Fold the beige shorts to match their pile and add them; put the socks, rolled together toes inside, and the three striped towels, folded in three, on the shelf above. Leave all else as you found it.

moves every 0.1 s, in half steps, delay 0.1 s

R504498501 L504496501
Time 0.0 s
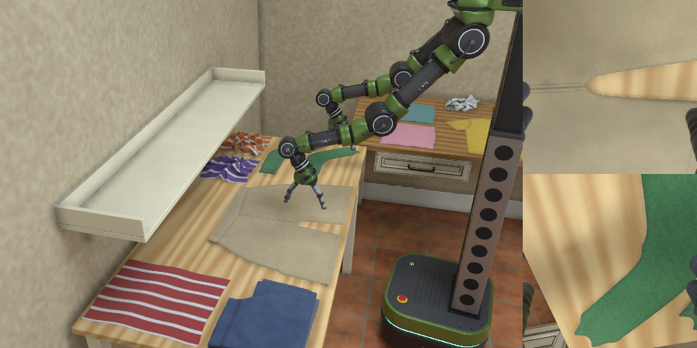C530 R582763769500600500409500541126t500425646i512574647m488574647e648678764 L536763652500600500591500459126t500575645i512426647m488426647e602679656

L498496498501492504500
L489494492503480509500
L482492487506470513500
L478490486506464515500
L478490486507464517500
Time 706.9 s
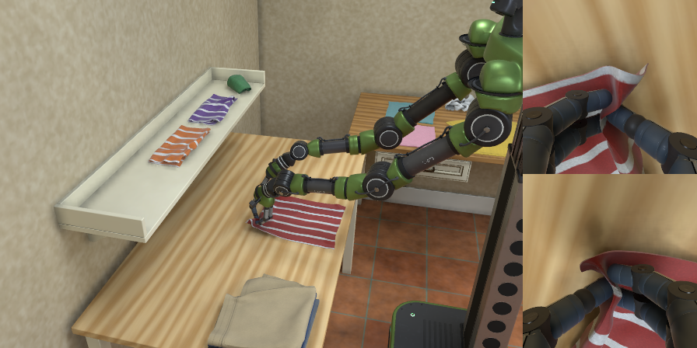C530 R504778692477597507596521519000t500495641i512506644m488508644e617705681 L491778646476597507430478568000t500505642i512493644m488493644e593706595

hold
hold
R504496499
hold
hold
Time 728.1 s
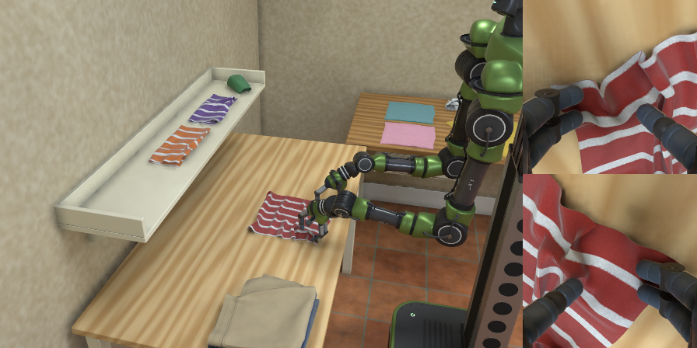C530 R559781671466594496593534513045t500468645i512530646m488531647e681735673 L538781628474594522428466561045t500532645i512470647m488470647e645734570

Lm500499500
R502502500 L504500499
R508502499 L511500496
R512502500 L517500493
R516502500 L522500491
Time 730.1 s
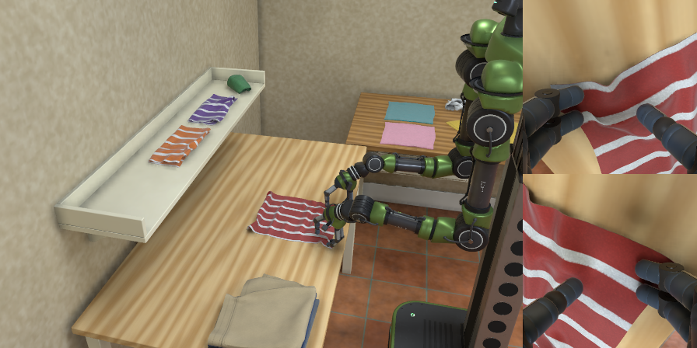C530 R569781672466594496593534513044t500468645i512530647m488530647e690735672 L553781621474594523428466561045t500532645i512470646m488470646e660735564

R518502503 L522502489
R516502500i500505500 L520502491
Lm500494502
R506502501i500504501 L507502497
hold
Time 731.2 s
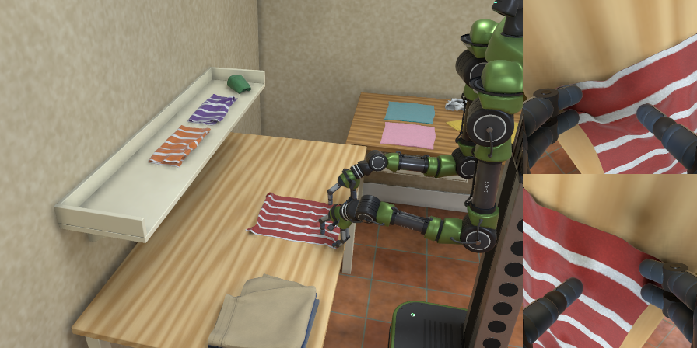C530 R572778673467594496593534513050t500468645i512534647m488535647e693734672 L556778619474594522428466561050t500532645i512468647m488463647e663734563

R454472509503500480500m500499500 L458474526484500485500m500501499
R441484513504500474500i500498499 L446484532483500481500m500505500
R439488515504500472500 L443488532483500477500
R439488515504500472500i500499500 L443488532483500477500
R441486513504500472500 L444486532481500479500m500501500
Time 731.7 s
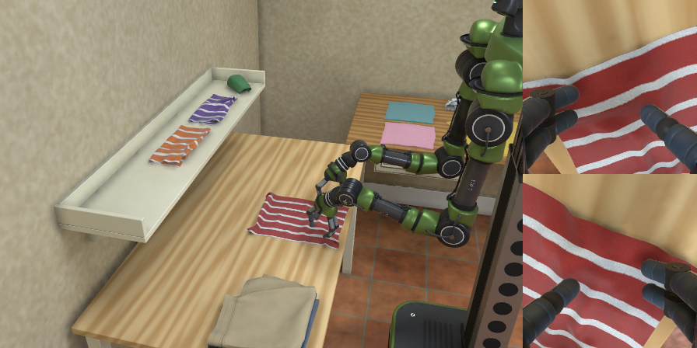C530 R561774676482598498598518513052t500466645i512534646m488535647e676734673 L546774625487598511425483564052t500534645i512466647m488465647e647734570

R442486511504500472500 L446486532481500479500
R450486510504500476500 L453486527485500481500
R469490507502500484500 L471490518490500488500
hold
hold
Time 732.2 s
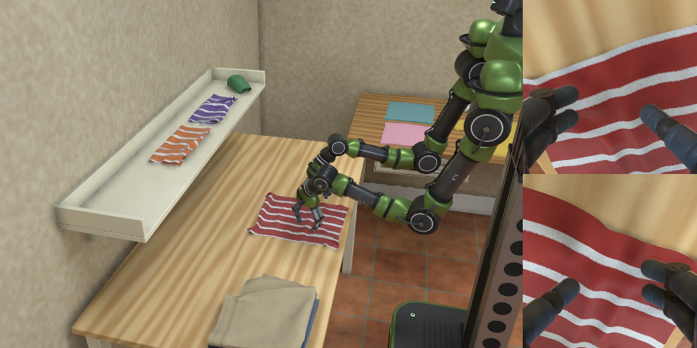C530 R550772678500600501599500514052t500466645i512534647m488534647e654729675 L536772630500600499424501565052t500534645i512466647m488466647e627729580

hold
R502498498
R498504500t500498501i500501500m500501500 L500504500t500502501m500499500
R494518499 L493518503500498500500
R490530500498502498500t500499500 L491528505500498498500t500501500
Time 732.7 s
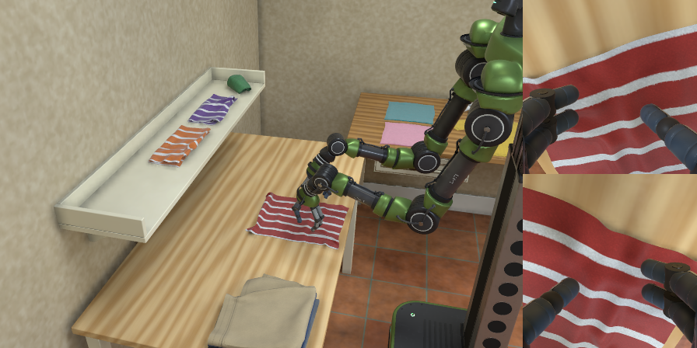C530 R550772678500600501599500514053t500464646i512534647m488535647e653729675 L537772630500600499424501565053t500536646i512466647m488466647e627729581

R490536500 L489534504498498498500
R490536500498504498500 L491538503498498498500
R496538499 L496540501
R498534500 L500536502
R502522498 L502522500
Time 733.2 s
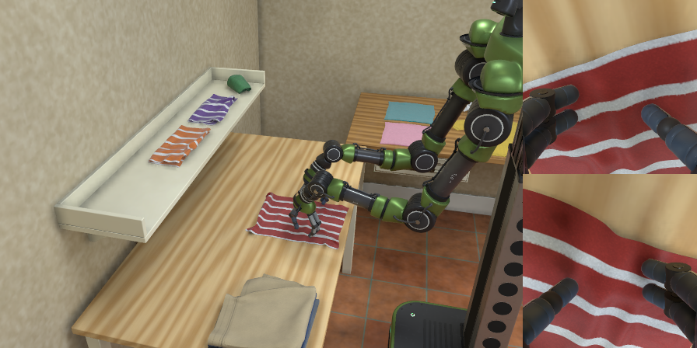C530 R548781678502600500599498512054t500464645i512535647m488535647e651728675 L534781631502600498423503563053t500536645i512466647m488465647e624728582

hold
hold
hold
hold
R500500500 L500500500
R500504500 L500504500
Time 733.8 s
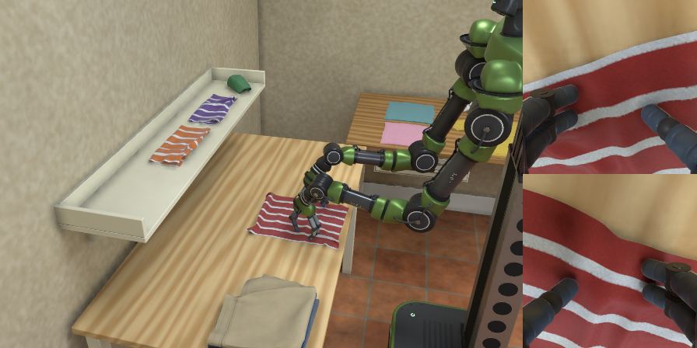C530 R548783678502600500599498512054t500464645i512535647m488535647e651728675 L534783631502600498423502563053t500536645i512466647m488465647e624728582

R502504500 L502506500
R502506500 L502506498
L502506498
R502506500 L502508498
hold
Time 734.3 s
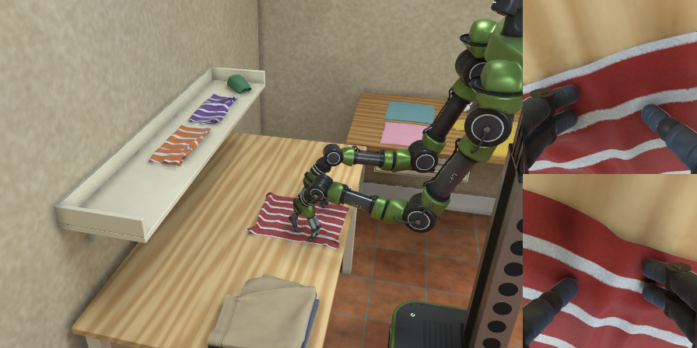C530 R548784678502600500599498512054t500464645i512535647m488535647e651728675 L534784631501600499423502563053t500536645i512465647m488465647e624728582

Rt500502500i500498500m500497500 Lt500498501i500502500m500502500
Rt500505499i500496499m500496499 L502506498t500496500i500504499m500504499
Rt500511499i500491499m500492499 Lt500491499i500508499m500508499
Rt500515497i500488498m500489498 Lt500487497i500510498m500510498
Rt500514497i500489498m500489498 Lt500488498i500509499m500509499
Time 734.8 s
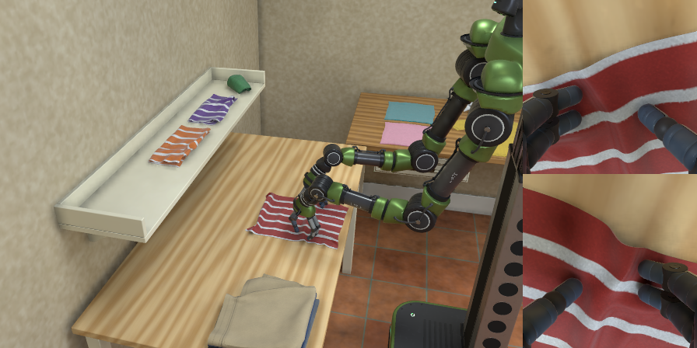C530 R548784678501600500599499512042t500470644i512530646m488530646e651728675 L534784631501600499423501563044t500531645i512470646m488470646e624728582

R504504499t500509498i500491499m500492499 Lt500491499i500507499m500507499
Rt500503500i500496500m500496500 L504504499t500497500i500504500m500504500
R502502498t500499502i500499501m500499501 Lt500500501
Rt500498502 L502506500i500501501
R500504500t500498502i500501502 Lt500502502i500500501m500500501
Rm500501501
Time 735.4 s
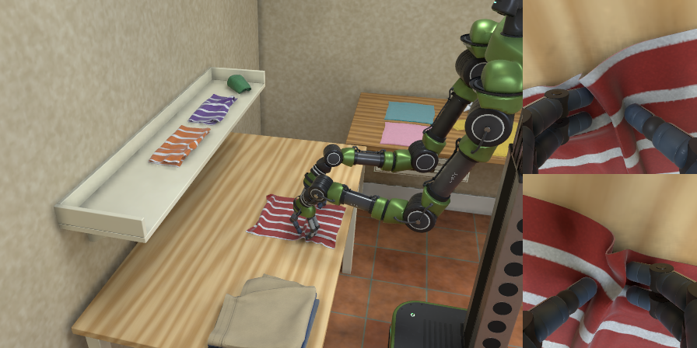C530 R548784678502600500599498512023t500480644i512521645m488521645e651728675 L534784631501600499423502563026t500521644i512478645m488478645e624728582

Rt500496501i500502501m500502501 L502506498t500503502i500499501m500499501
Rt500494501i500504501m500504501 Lt500506502i500497501m500497501
Rt500492501i500506501m500506501 Lt500507502i500495501m500495501
Rt500492501i500506501m500506501 Lt500508502i500495501
Rt500493501i500507501m500506501 Lt500508501i500495500m500495500
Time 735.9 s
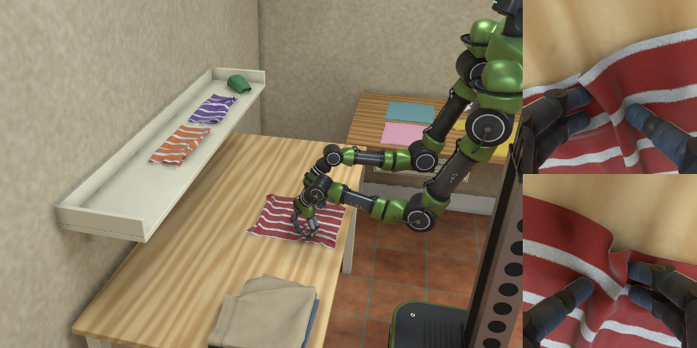C530 R548784678502600500599498512030t500476644i512523646m488524646e651728675 L534784631501600499423502563030t500523645i512476646m488476646e624728582

Rt500494501i500506501m500505501 L504506499t500508501i500495500m500496500
Rt500494502i500506502m500505501 Lt500508501m500496500
R504504499t500498502i500502502m500501501 Lt500504502i500500501m500500501
Rt500503500i500498500m500497500 Lt500498500i500503500m500503500
Rt500511497i500492498m500490498 Lt500490497i500508498m500509498
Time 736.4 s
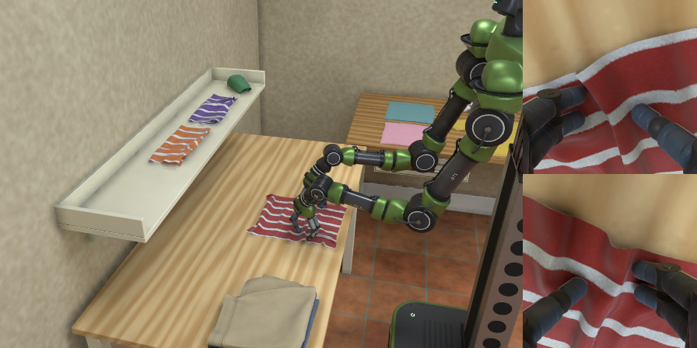C530 R548784678501600500599499511038t500472646i512526647m488527647e651728675 L534784631501600499423501563037t500527645i512472647m488472647e624728582

Rt500516495i500488497m500487497 Lt500483494i500514496m500514496
R502506500t500514496m500489497 Lt500483495i500513497m500513497
Rt500509497i500491498m500491498 Lt500488497i500511498m500511498
Rt500503500i500496500m500496500 L502502500t500495500i500506500
R502502498t500498502i500499501m500500501 L502504500t500501502i500501501m500501501
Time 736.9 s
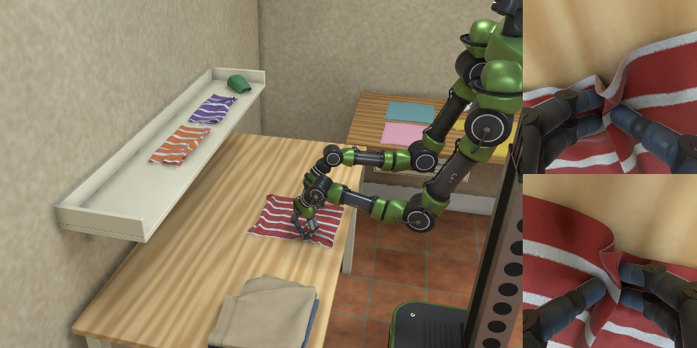C530 R548785678502600500599498512007t500489641i512513643m488513643e651728675 L534785631502600498423502563003t500508640i512488643m488488643e624728582

R502502498t500496503i500502502m500502502 Lt500504503i500498502m500498502
R502504498t500496502 L502506500t500505503m500497502
R502506500t500497502i500503502m500503502 Lt500505503i500497502m500497502
Rt500497502 Li500497502m500496502
Rt500496502i500503502 Lt500504502i500497502
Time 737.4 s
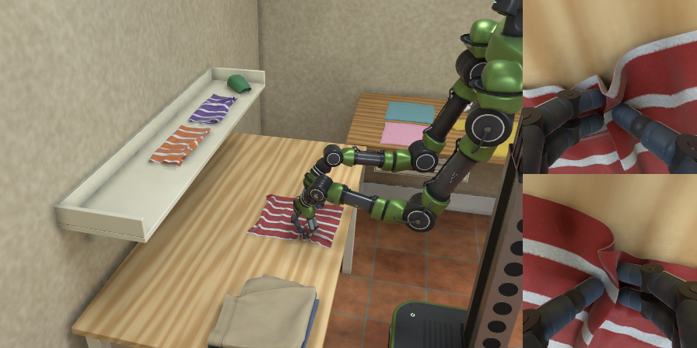C530 R548784678502600500599498512010t500486643i512514644m488513645e651728675 L534784631501600499423502563007t500511642i512487644m488487644e624728582

Ri500504502m500504502 Lt500505502i500496502m500496502
Rt500494502i500505502m500505502 L502508498t500507503i500495502m500495502
Rt500493502i500506502m500506502 Lt500509503i500493502m500493502
R502506498t500493502i500506502m500506502 Lt500509503m500493502
Rt500493502i500507502m500507502 L504508499t500510503i500493502m500493502
Rt500493502m500507502 L504506499t500510503i500494502m500494502
Rt500493502i500506502m500507501 Lt500510503i500495502m500494502
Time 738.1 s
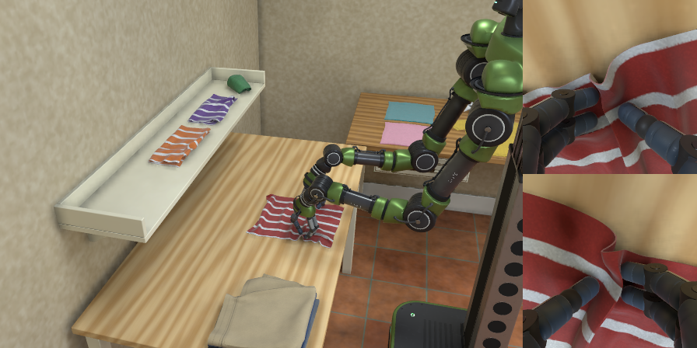C530 R548784678502600500599499512019t500482645i512517646m488517646e651728675 L534784631501600499423502563018t500516644i512482646m488482646e624728582

R504508501i500506502m500506501 Lt500510502i500496501m500495501
Rt500494502m500505501
Ri500505502m500504501 L502510498t500508501i500497501
Rt500494502m500503501
Rm500502501 Lt500501501i500501500m500501500
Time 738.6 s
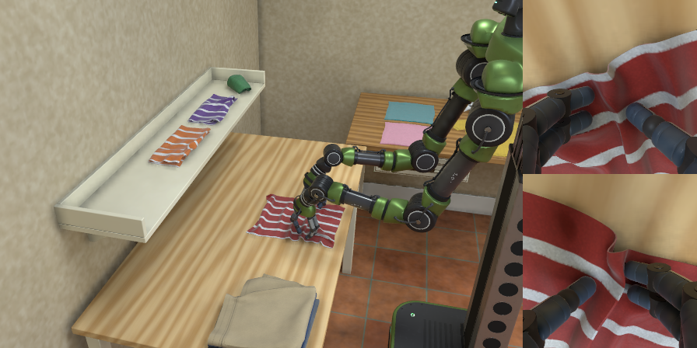C530 R548784678501600500599499512025t500479645i512520646m488522647e651728675 L534784631501600499423502563028t500523645i512479647m488478647e624728582

Rm500501501 Lt500494499i500504499m500505499
Rt500498501i500501501m500499500 Lt500489497i500508498m500509498
R502508500t500503499i500498499m500497499 Lt500484494i500512496m500513496
R500506500t500508497i500494498m500493498 L502506498t500484493i500513495m500513495
R498506500t500515494i500489496m500489496 Lt500488496i500511497m500510497
R498504500t500520492i500485495m500485495 Lm500507498
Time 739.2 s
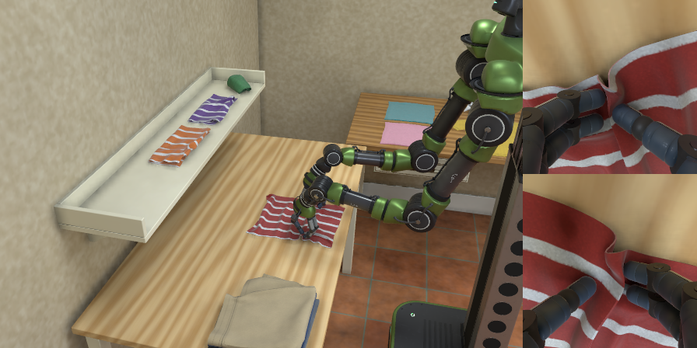C530 R548784678502600500599498512021t500481645i512518646m488520646e651728675 L534785631502600498423502563002t500508640i512490643m488490643e624728582

R498502500t500519491i500485494m500485494 L502502500i500506499
R498502500t500513494i500488496m500488496 L502504498t500494498i500507498m500506499
R498502500i500488496m500490497 L502506498t500493498i500508498
R496504499t500511495 Lt500492497i500509498m500507498
Rt500513494m500490496 Lt500487493i500513495m500511495
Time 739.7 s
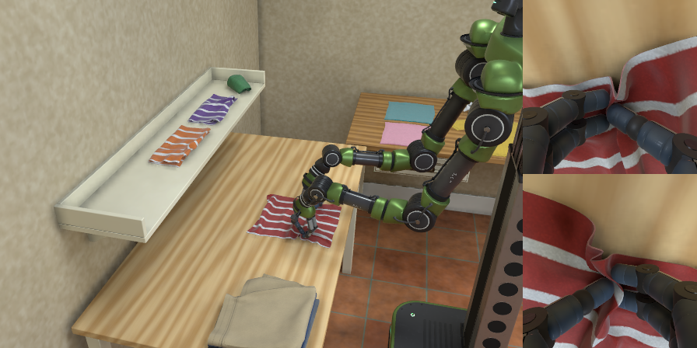C530 R547785678502600500599498512000t500495640i512509643m488508643e650728675 L534785631501600498423502563000t500506641i512491644m488493644e624728582

R498506500i500487496 Lt500486493
Lt500487494
Ri500486495m500489496 Lt500486493m500511495
Rt500514493 Li500514495
R502506500 Lm500512495
hold
Rm500488495 Lt500485492i500514494
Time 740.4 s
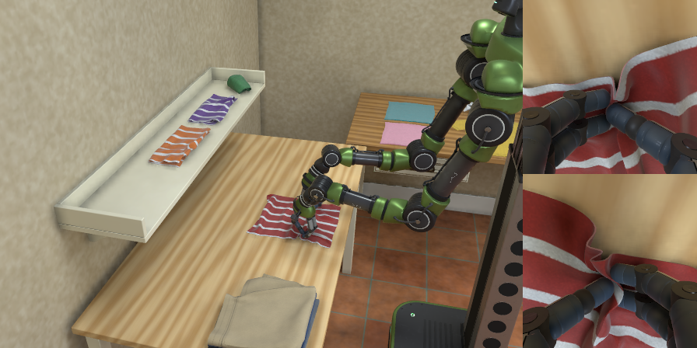C530 R546785678502600500599498511000t500495641i512509644m488508644e649728675 L534785631501600498423502563000t500506641i512492644m488495644e624728582

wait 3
L500506500
hold
hold
L502506498
hold
hold
R502496500 L502498500502500500500
R502488500500498502500 L502488500
R502480500i500486494 L502480500504498503500
R502474498t500515492 L502474500i500514494
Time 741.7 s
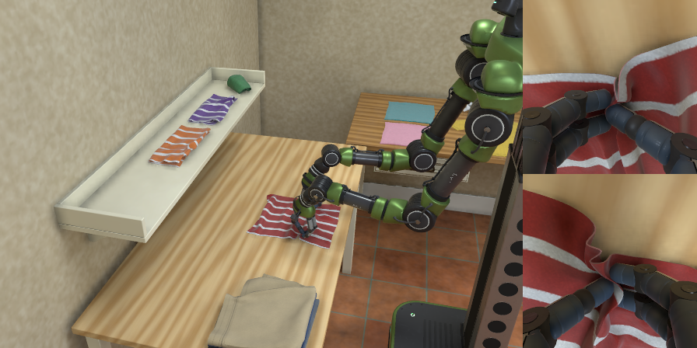C530 R546784678502600500599498512000t500495641i512508644m488508644e649728675 L534784631502600499423502563000t500505641i512493644m488495644e624728582

R504470499501500504500 L502470500503500505500
R504468499501498504500 L502468500
R502470498501498504500 L500470500501502504500
R500470500i500486494m500488495 L500470500m500511495
R500470500502498502500 L500470500499502504500
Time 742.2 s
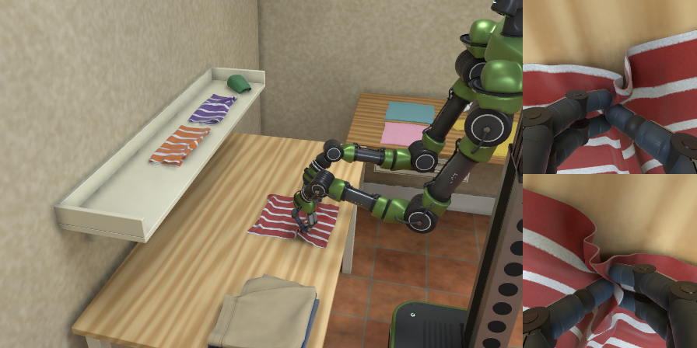C530 R547777678499600501599501513000t500495641i512508644m488508644e651728675 L534777631499600501423498563000t500505641i512493644m488495644e625729581

R502470500501498504500 L500470500
R502478498 L502480500502502502500
Rt500516492
hold
hold
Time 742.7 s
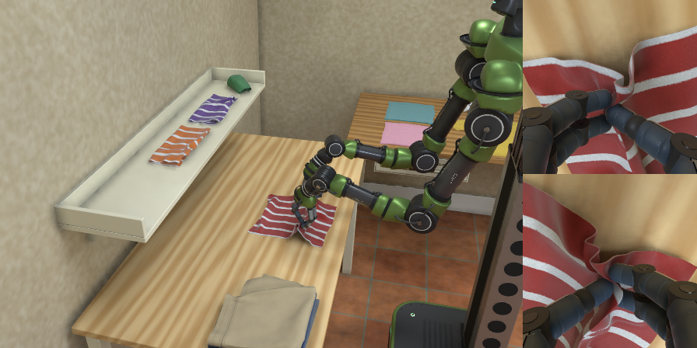C530 R547773678497600501599503514000t500495642i512508644m488508644e652729675 L534773632497600502423496564000t500505641i512493644m488495644e626729581

Rt500516491i500485493m500487494
Lt500485492
hold
hold
hold
Lm500512494
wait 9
R502496500 L502496500
R502488500e496488501 L502488500e498488502
R502474500e496474501 L502474500e498474502
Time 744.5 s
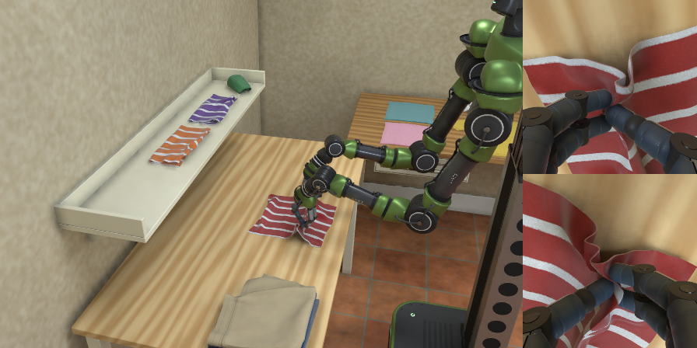C530 R546773678497600501599503514000t500495642i512508644m488508644e651728675 L533773632497600502423497564000t500505641i512493644m488496644e626729581

R502458498e496458501 L502458498e498458502
R502444498e496450501 L502444498e496450501
R502434498e494446501 L502434498e495446503
R502438500e496446501 L502438500e495446503
R502442500e496446501 L502442500e495446503
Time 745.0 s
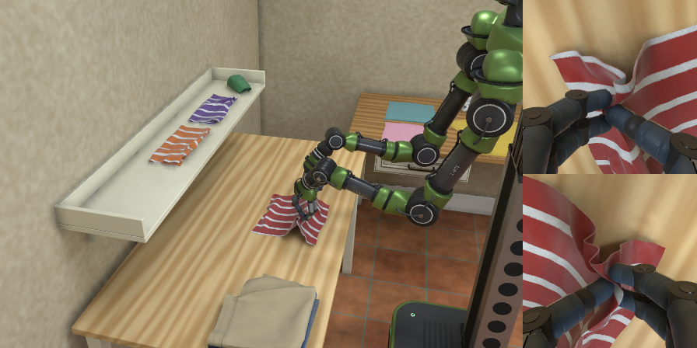C530 R546762678497600501599503514000t500495642i512508644m488508644e651718675 L533762632497600502423496564000t500505641i512493644m488496644e626718581

R502448500e496448501 L502448500e498448502
R502450500e496448501 L502450500e498448502
R502450500e496448501 L502448498e498448502
R502448498e496448501 L502448498e498448502
R502448498e496448499 L502448498e498448502
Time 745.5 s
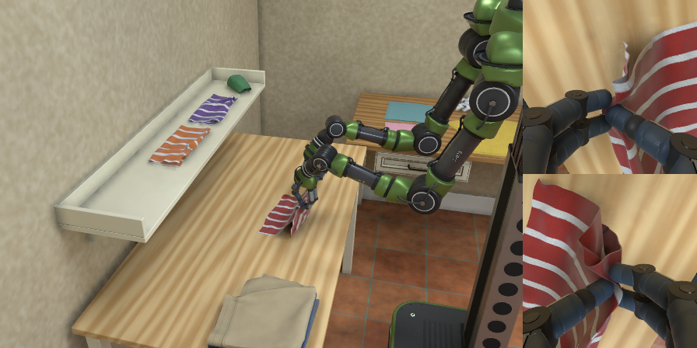C530 R546751678497600501599503514000t500495642i512508644m488508644e651709675 L533751632497600502423497564000t500505641i512493644m488496644e625709581

R502448498e496448499 L502450500e498448502
R502454500e498448500 L502456500e498448502
R502468500e498454500 L502466500e498454502
R502484500
hold
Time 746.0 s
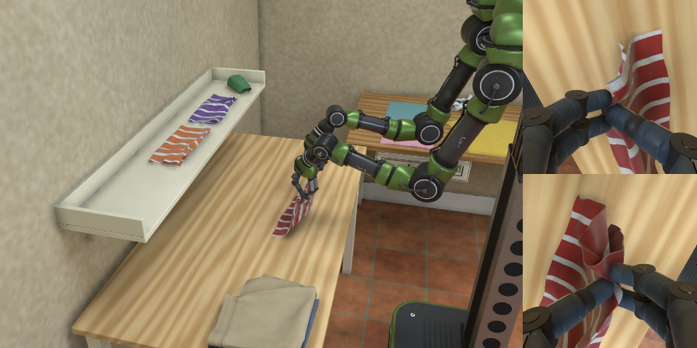C530 R546741678497600501599503514000t500495642i512508644m488508644e651697675 L533741632497600502423497564000t500505641i512493644m488496644e626698581

hold
hold
hold
hold
hold
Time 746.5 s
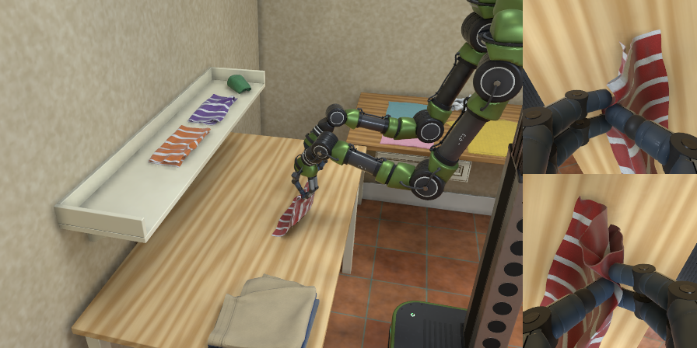C530 R546741678497600501599503514000t500495642i512508644m488508644e651696675 L533741632497600502423497564000t500505641i512493644m488496644e626697581

hold
hold
hold
hold
R502478498500500502500 L500478498500500502500
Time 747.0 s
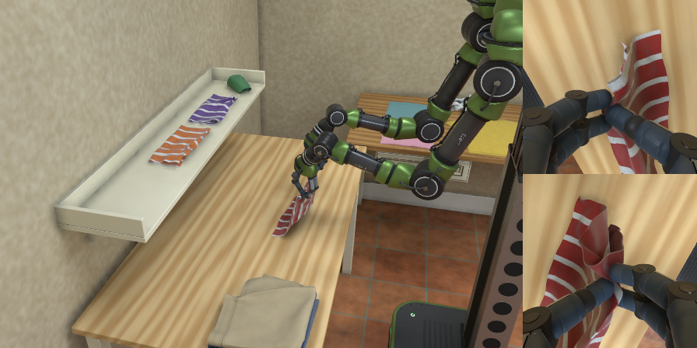C530 R546741678497600501599503514000t500495642i512508644m488508644e652696675 L533741632497600502423497564000t500505641i512493644m488496644e626697581

R501456496501498504500 L500458498499502506500
R499442496501498506500 L498444498501502508500
R499440496503498507500 L498442498501504506500
R499440496503498507500 L498440498501504506500
R499442496503496507500 L496440497501504506500
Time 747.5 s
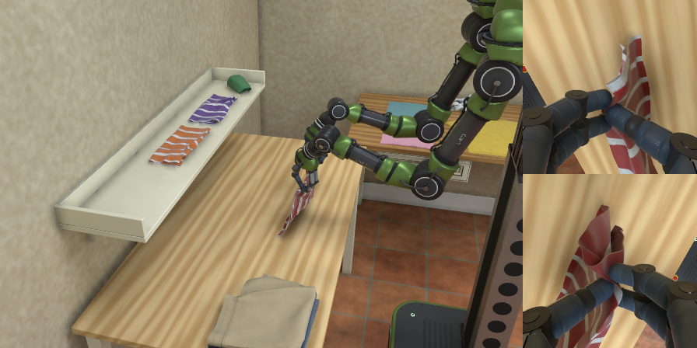C530 R546731677493600502599506515000t500495642i512508644m488508644e651696674 L533731631493600502425493565000t500505641i512493644m488496644e625697581

R499442496501496506500 L496440497501502508500
R501442496501498506500 L496440497501502508500
R501440494501498508500 L501440496501502508500
R503438492503498509500 L503440494503502509500
R503438492503498509500 L505438491503502509500
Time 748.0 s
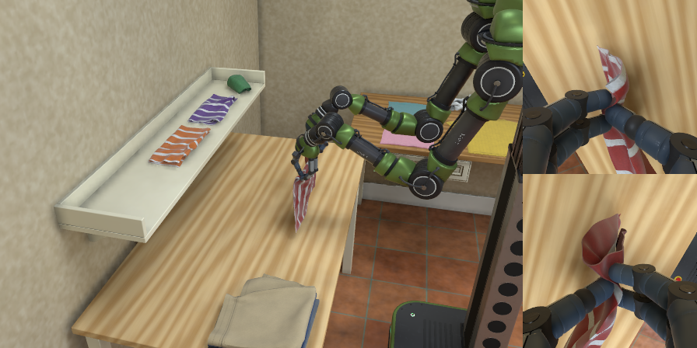C530 R545718676487599503598512517000t500495642i512508644m488508644e650696674 L532718631487599503427488567000t500505641i512493644m488496644e625696581

R505438493505498509500 L505438491503502509500
R505440493504498511500 L503438490502502510500
R505440491502498510500 L503438492502502510500
R503438490502498510500 L503438492502502510500
R503438492503498509500 L505438493503502509500
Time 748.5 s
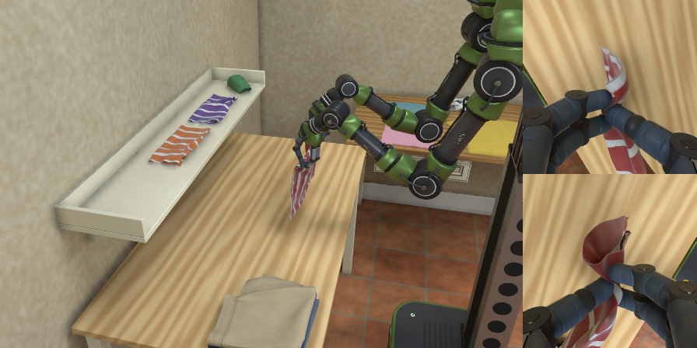C530 R545706675480598506596518519000t500495642i512508644m488508644e650696673 L532706629480598505428482567000t500505641i512493644m488496644e624696581

R503438492503498509500 L505440491501502508500
R503438492503498509500 L503440490500502510500
R505438491504498511500 L503440490502502510500
R505438491504498511500 L505438493502502510500
R507440491503498509500 L507438491503502509500
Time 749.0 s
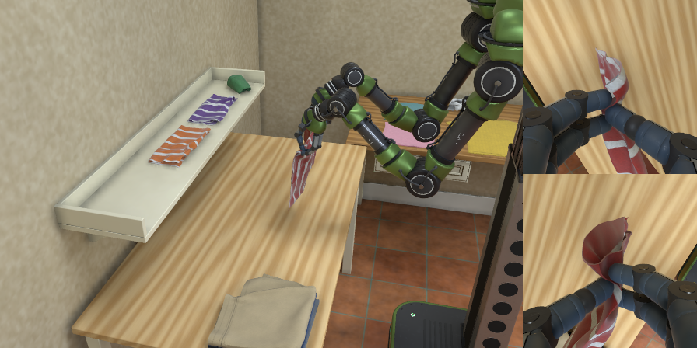C530 R545692673473596508595525521000t500495642i512508644m488508644e647694673 L532692627473596507431475568000t500505641i512493644m488496644e622695582

R507440491503500509500 L507438491503502509500
R507440491503500509500 L508440489502502510500
R508440489503498509500 L508440489500502510500
R510440489503498509500 L510440489500500510500
R510438489505498509500 L510438489503500509500
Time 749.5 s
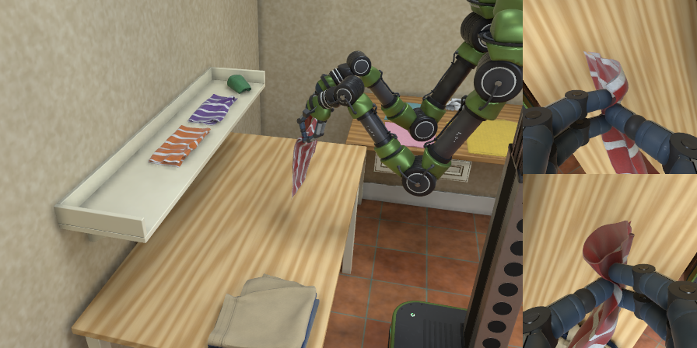C530 R547678671466594510592531523000t500495642i512508644m488508644e642692671 L533678625465593509435469569000t500505641i512493644m488496644e618693583

R510440489505498509500 L509440491503502509500
R510440489503498509500 L508440489503502509500
R508440489503500509500 L508440489500502510500
R508440489502500510500 L510440489500502510500
R510440489504498511500 L509440491503502509500
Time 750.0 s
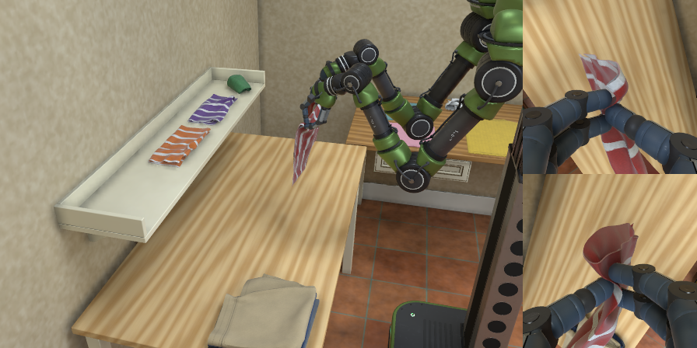C530 R548664669459591512590537525000t500495642i512508644m488508644e637689669 L534664623458590511438463569000t500505641i512493644m488496644e613691585

R510440489505498509500 L509438491503500509500
R509440491503498509500 L510440489503500509500
R509442491503498509500 L508442489501500508500
R507460493 L507462493501502506500
L505480497
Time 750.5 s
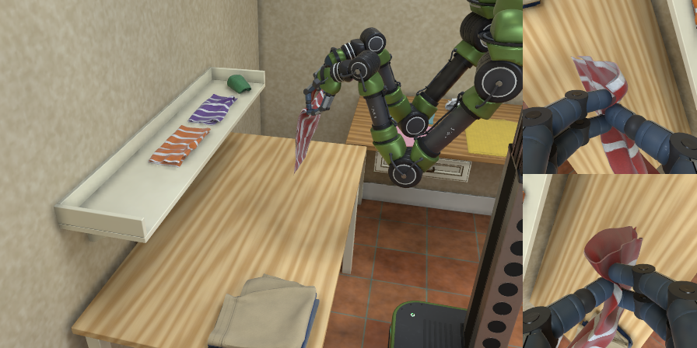C530 R549652667453587513587542527000t500495642i512508644m488508644e632686668 L536652621453587513441458569000t500505641i512493644m488496644e608688586

hold
hold
hold
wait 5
B502503500
B506510500
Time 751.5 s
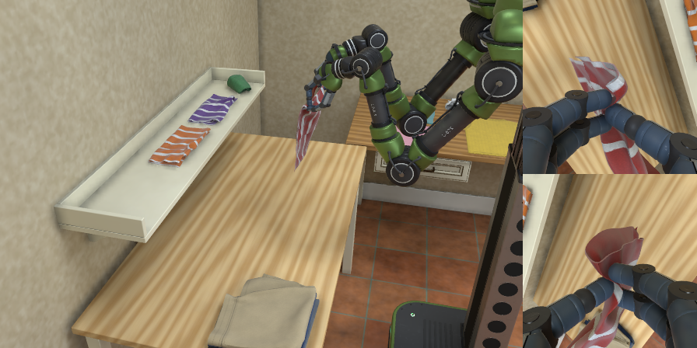C530 R549650666452587514586543527000t500495642i512508644m488508644e631685667 L536650620452587514442457569000t500505641i512493644m488496644e607687586

R500498498 L500498498 B512518500
B517526500
B521533500
B525539500
B529545500
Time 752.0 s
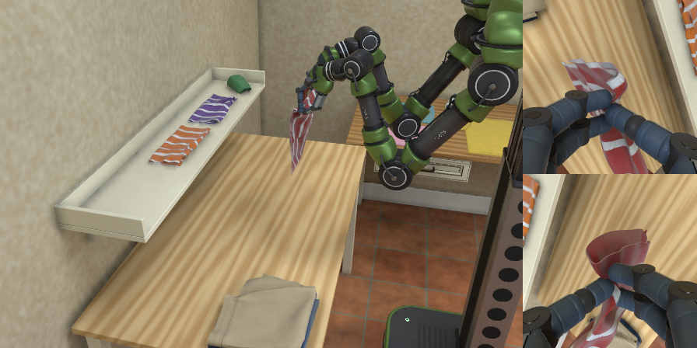C530 R540650658452587513586543527000t500495642i512508644m488508644e621685658 L526650613452587513442457569000t500505641i512493644m488496644e597687578

B532549500
B535552500
B536555500
B537557500
B537558500
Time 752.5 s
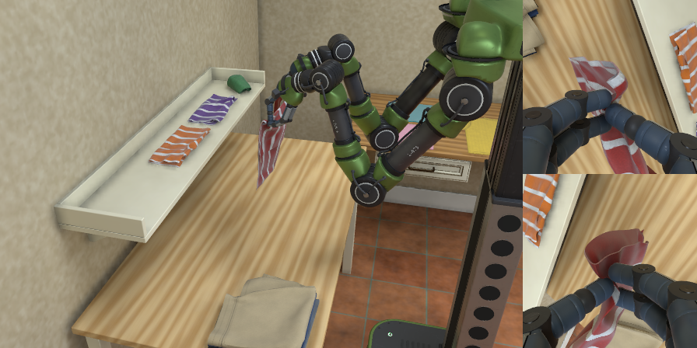C530 R512650634452587514586543527000t500495642i512508644m488508644e591685632 L499650588452587513442457569000t500505641i512493644m488496644e567687552

B537557500
B536556500
B534553500
B532549500
B529544500
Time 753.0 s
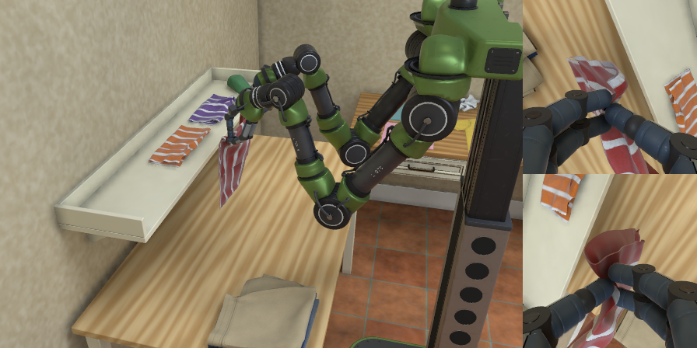C530 R487650612453587514586543527000t500495642i512508644m488508644e569685613 L473650566452587514442457569000t500505641i512493644m488496644e545687532

B525538500
B521532500
B517525500
B512518500
B506510500
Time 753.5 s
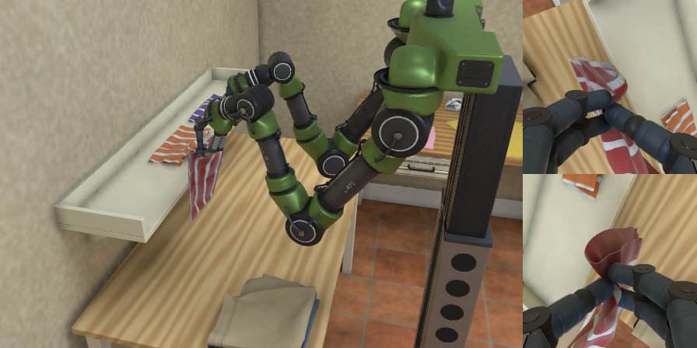C530 R469650596453587514586543527000t500495642i512508644m488508644e551685598 L455650550452587514442457569000t500505641i512493644m488496644e527687517

hold
hold
hold
hold
hold
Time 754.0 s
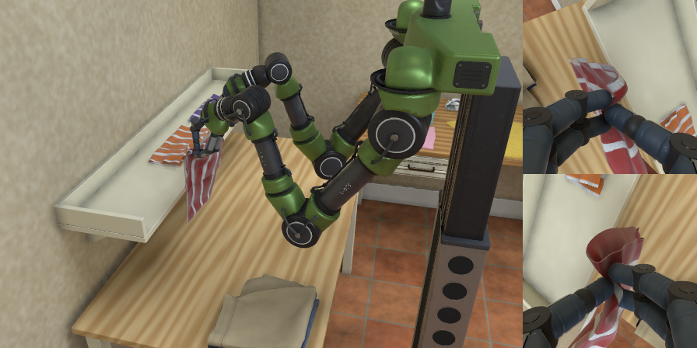C530 R468650595452587514586543527000t500495642i512508644m488508644e549685596 L454649549452587514442457569000t500505641i512493644m488496644e525687515

hold
hold
hold
hold
hold
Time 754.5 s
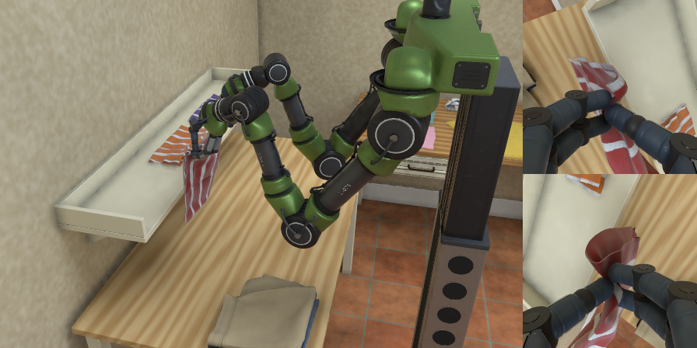C530 R467650594452587514586543527000t500495642i512508644m488508644e549685596 L453650549452587514442457569000t500505641i512493644m488496644e525687515

hold
hold
hold
hold
hold
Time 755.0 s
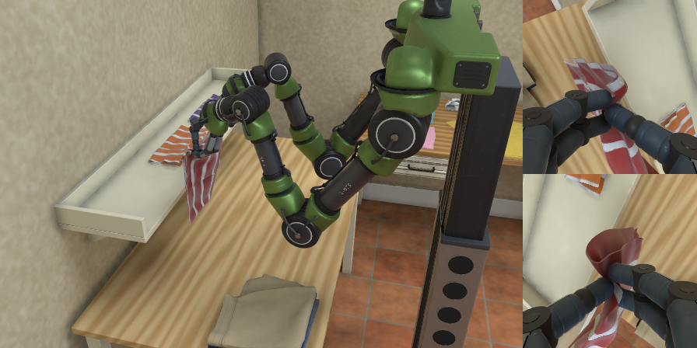C530 R467650595452587514586543527000t500495642i512508644m488508644e549685596 L454650549452587514442457569000t500505641i512493644m488496644e525687515

hold
hold
hold
R490504502 L490504502
R475510506 L475510506
